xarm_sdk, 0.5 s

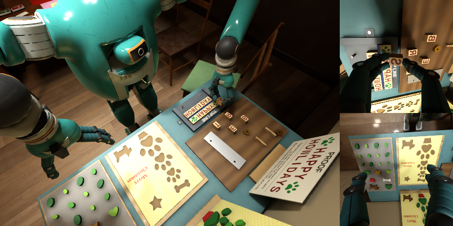R 372 -289 265, 0 0 -100, 0 100 0, 126, tips 0 -75 146, 12 74 147, -12 74 147. L 414 246 87, 20 -2 -98, 98 -4 21, 26, tips 0 21 146, 12 -22 147, -12 -22 147. Base. Camera 617 -188 664, -43 32 -85, 63 78 -3
right.set_servo_cartesian([371.5, -289.2, 265.0, 179.9, 0.0, 179.9])
right.set_gripper_position(850)
right.move_thumb(0.0, -74.9, 145.6)
right.move_index(11.5, 73.6, 146.7)
right.move_middle(-11.5, 73.6, 146.7)
left.set_servo_cartesian([413.8, 245.7, 86.7, 168.1, 0.4, 87.4])
left.set_gripper_position(174)
left.move_thumb(0.0, 21.0, 145.7)
left.move_index(11.5, -21.9, 147.0)
left.move_middle(-11.5, -21.9, 146.9)
base.move(0.0, 0.0, 0.0)

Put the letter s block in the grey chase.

right.set_servo_cartesian([371.5, -289.2, 265.1, 179.9, 0.0, 179.9])
left.set_servo_cartesian([348.7, 264.4, 73.1, 165.8, 0.6, 89.5])
left.set_gripper_position(74)
left.move_thumb(0.0, 15.1, 143.2)
left.move_index(11.5, -16.9, 145.9)
left.move_middle(-11.5, -17.7, 145.1)
